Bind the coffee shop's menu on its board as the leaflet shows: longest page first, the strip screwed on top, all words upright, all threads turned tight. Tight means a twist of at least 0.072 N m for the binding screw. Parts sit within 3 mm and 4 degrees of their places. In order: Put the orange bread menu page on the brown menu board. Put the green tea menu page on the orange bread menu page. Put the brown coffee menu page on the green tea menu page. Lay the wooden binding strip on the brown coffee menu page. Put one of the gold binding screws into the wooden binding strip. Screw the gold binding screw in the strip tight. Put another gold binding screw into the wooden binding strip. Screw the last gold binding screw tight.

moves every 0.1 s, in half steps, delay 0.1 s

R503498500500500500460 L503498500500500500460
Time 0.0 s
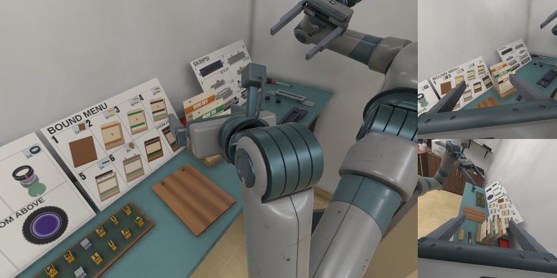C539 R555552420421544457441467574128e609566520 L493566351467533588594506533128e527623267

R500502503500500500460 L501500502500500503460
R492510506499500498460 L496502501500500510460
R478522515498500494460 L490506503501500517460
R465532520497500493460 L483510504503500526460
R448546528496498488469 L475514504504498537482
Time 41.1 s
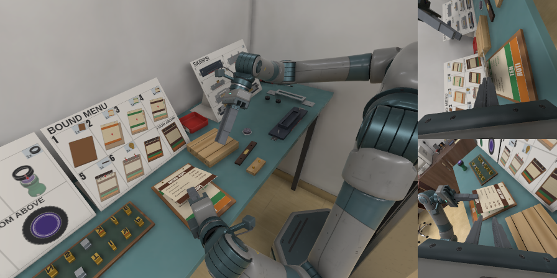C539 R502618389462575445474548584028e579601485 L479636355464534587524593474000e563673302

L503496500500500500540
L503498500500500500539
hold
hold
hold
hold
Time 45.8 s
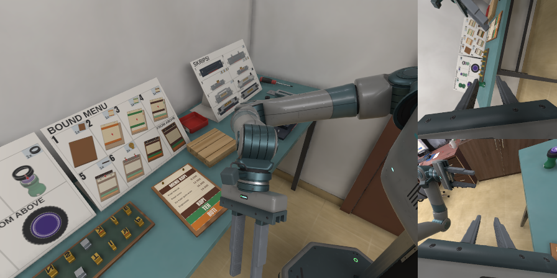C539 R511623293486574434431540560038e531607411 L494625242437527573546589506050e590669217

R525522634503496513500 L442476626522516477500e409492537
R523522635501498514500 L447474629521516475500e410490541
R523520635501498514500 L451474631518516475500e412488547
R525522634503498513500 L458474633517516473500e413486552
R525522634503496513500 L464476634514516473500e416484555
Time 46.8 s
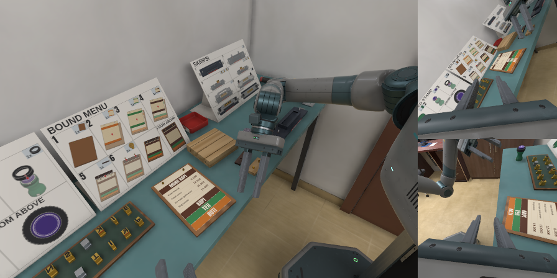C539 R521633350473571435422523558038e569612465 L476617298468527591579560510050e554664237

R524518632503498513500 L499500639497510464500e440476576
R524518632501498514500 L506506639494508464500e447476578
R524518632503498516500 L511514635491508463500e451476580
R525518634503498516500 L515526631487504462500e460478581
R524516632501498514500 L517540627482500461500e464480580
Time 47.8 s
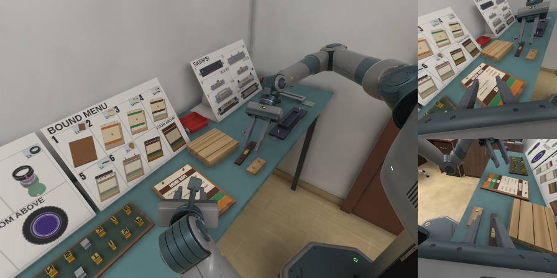C539 R531641409459565436417503556038e633586491 L480634354494559581600506503050e536654267

R512506562501498507500 L506574523486492486500
R506502533 L502556509
R504500512501500502500 L501540502
L500522497
L502512496
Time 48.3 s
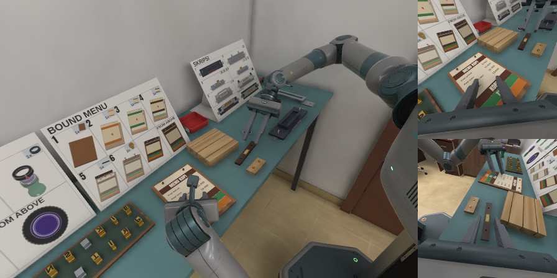C539 R533642417458564436417500555038e639581491 L481646357495564577600500506050e538656268

R502498499
hold
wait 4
R501498494 L501498494
hold
hold
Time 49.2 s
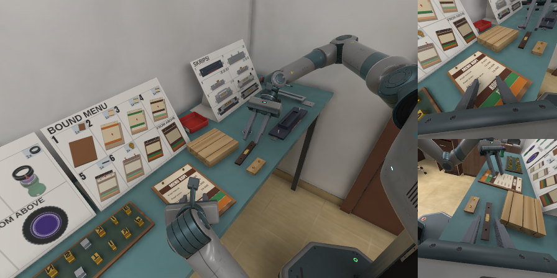C539 R533642417458564436417500555038e638581491 L481647357495564577600500506050e539657267

R502498496
hold
hold
R498506494
R494514489
R489524483
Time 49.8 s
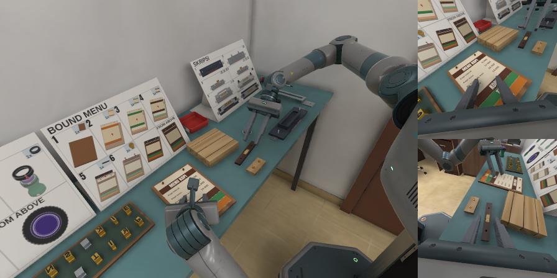C539 R532643416458564436417500555038e638582491 L481647356495564577600500506050e539657267

R487530480500502500500
R487528480
R489522480
R492514483
R494510487
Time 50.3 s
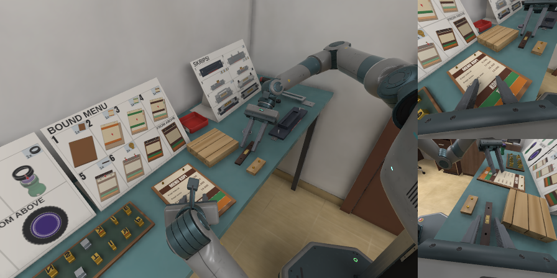C539 R529649413457564437417500556038e633588491 L481647356495564577600500506050e539657267

hold
hold
hold
R500498497500500500462
hold
hold
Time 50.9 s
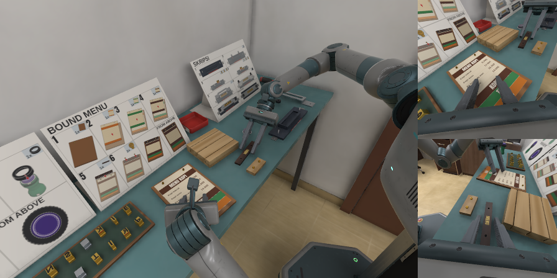C539 R529650412457564437417500556024e632589491 L481647356495564577600500506050e539657267

hold
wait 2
R503486497
R503472497
R502452499
R497436497
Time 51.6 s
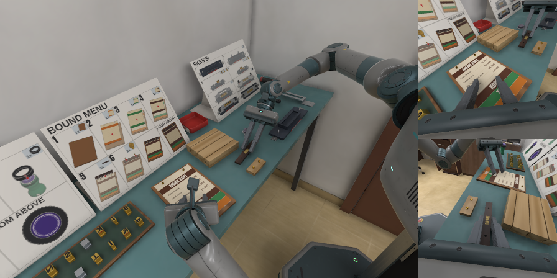C539 R529647412457564437417500556023e633588491 L481647356495564577600500506050e539657267

R483428491498502501500
R462432484498504501500
R429448472496506501500
R402464463496508501500
R383476456496510501500
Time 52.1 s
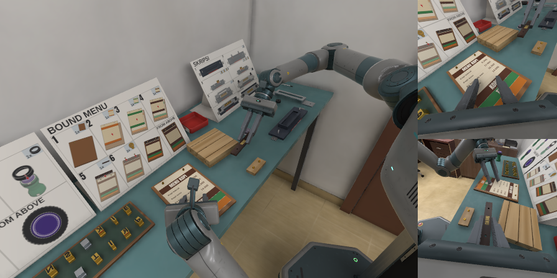C539 R521635409456563437418501558023e624592490 L481647356495564577600500507050e539657267

R374482452497512503500e370558469
R370486450498512501500
R369492449500514503500
R369498449500514503500
R372508449501512502500
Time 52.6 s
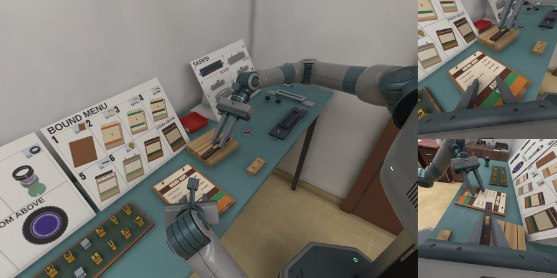C539 R496632401451562438423502563023e602602484 L481647356495564577600500507050e539657267

R373518450503512500500
R376528451503512500500
R381540454506512501500
R393548460506512501500
R417544469506510501500
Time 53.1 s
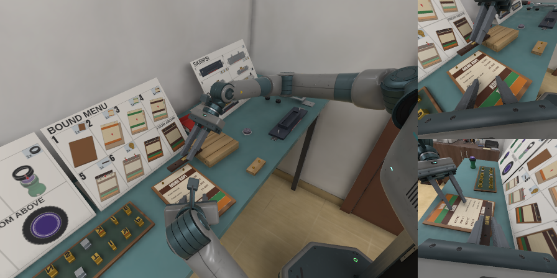C539 R466638389447563444428502570023e573611468 L481647356495564577600500507050e539657267

R443534477
R469520487503506500500
hold
hold
hold
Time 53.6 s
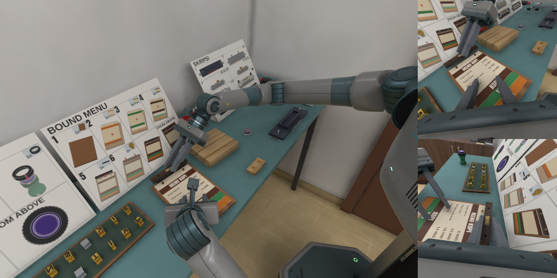C539 R456643386444564448432500573023e567613463 L481647356495564577600500506050e539657267

hold
hold
R506500495
R510502490
R514502486
R516502482
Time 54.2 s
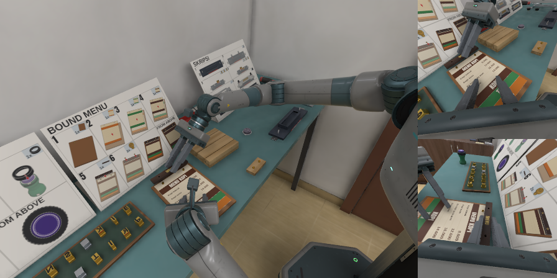C539 R457644385444564448432500573023e567613463 L481647356495564577600500506050e539657267

R516502482
R516502485
R511500488
hold
R503502497
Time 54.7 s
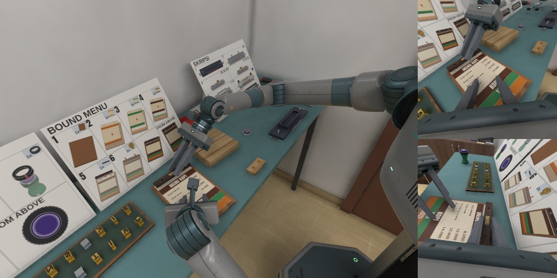C539 R460645382444564448432500573023e568614463 L481647356495564577600500506050e539657267

R502504499
R502506499
R502508499
R503508497
R502508499
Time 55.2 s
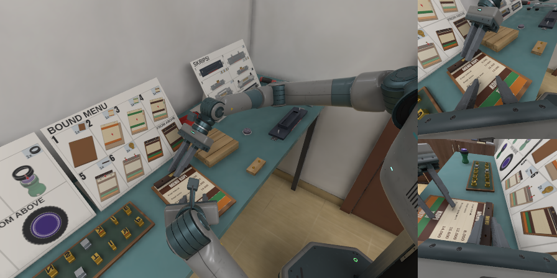C539 R460646382444564447432500573023e568615463 L481647356495564577600500506050e539657267

hold
hold
R502500499500500500510
hold
hold
hold
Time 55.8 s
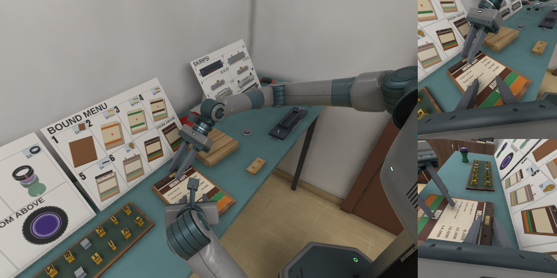C539 R460647382444564447432500573033e569615463 L481647356495564577600500506050e539657267

hold
R503488497
R503478497503498500487
R511464491504496499500
R523456484507490497500
R552458472516482495500e484458505
R578464463524472491500
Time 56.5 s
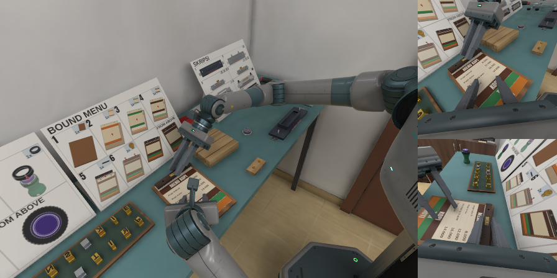C539 R462642381447566447429499571024e567611463 L481647356495564577600500506050e539657267

R606478459532464489500
R625492461537456486500
R637502472542452485500
R644506485545452482500
R645508502547452482500
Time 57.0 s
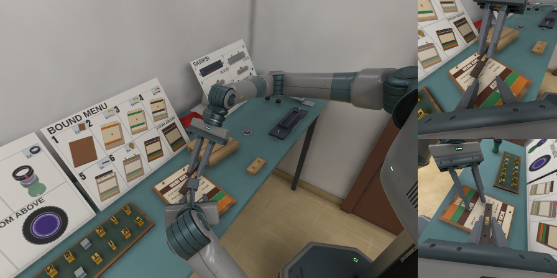C539 R482639374464581453414491550023e565603465 L481647356495564577600500506050e539657267

R645506517549452481500
R642506533549452481500
R639504545549454481500e488450502
R631502554547458482500
R619502559545462482500
